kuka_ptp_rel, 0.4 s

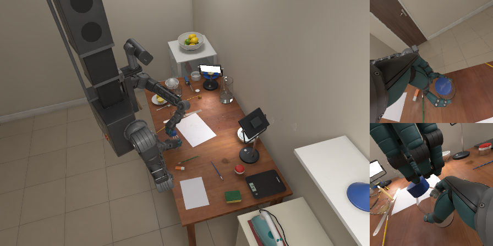R joints 5 17 -75 93 -55 -59 155, 355 82 817, 46 67 -58, 82 -58 -1, 57, tips 12 11 124, 21 82 125, 5 84 125, -12 85 122. L joints 64 27 -93 94 -81 90 67, 348 71 918, 1 0 -100, 100 1 1, 0, tips 14 -54 118, 22 -64 125, 3 -63 125, -13 -72 124. Torso joints 468. Base. Camera -224 -1161 2388, 34 61 -72, 84 -54 -7

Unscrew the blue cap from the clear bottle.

R: PTP_REL {A1 0.02, A2 -0.08, A3 -0.01, A4 -0.12, A5 -0.03, A6 0.02, A7 0.05}
R: GRIP(42.2)
R: SET_thumb({thumb_x 1.4, thumb_y 0.3, thumb_z 0.3})
L: PTP_REL {A1 8.63, A2 -8.42, A3 -10.60, A4 0.95, A5 -5.32, A6 10.36, A7 -27.35}
L: GRIP(79.5)
L: SET_thumb({thumb_x 0.4, thumb_y 13.4, thumb_z -1.9})
L: SET_index({index_x -1.0, index_y -7.6, index_z -0.7})
L: SET_middle({middle_x 0.9, middle_y -8.2, middle_z -1.0})
L: SET_ring({ring_x -0.2, ring_y -8.5, ring_z -1.4})
